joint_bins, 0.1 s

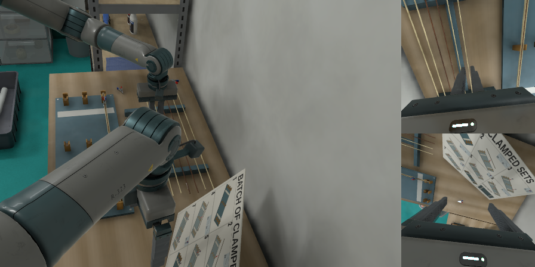R joints -6 97 -1 127 91 -80 37, 396 -495 302, 0 0 -100, 0 -100 0, 128. L joints 51 14 -67 81 -129 93 -40, 611 39 59, 0 0 -100, -99 14 0, 15. Torso joints 862. Base. Camera 271 -829 917, 38 62 -69, 90 -41 14

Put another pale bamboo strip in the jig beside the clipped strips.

128 128 128 128 128 128 128 255 128 128 128 127 128 128 128 30 128 128 128 128
